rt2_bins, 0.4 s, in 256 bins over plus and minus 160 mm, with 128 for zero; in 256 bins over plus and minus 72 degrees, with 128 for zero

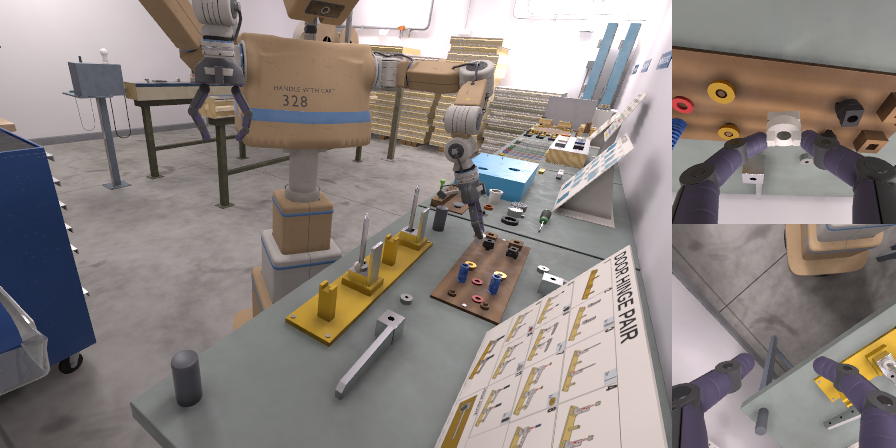R 357 -291 1146, 0 0 -100, 12 99 0, 50, tips 0 -34 146, 0 33 147. L 491 360 912, 31 29 -91, -69 72 0, 24, tips 0 21 146, 0 -20 146. Base. Camera 1152 -359 1311, -83 36 -42, 36 93 8

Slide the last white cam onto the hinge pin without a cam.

0 128 128 128 128 128 128 154 128 128 128 128 128 128 95 88 184 127 128 120 237 128 123 126 128 135 125 128 128 128
